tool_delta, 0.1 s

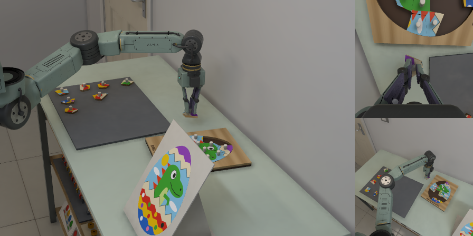R 62 861 1691, -1 100 -1, -95 -1 -30, 9. Base. Camera 1766, 1 47 88, 100 -2 0

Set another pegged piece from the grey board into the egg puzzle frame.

R552477500501500494491
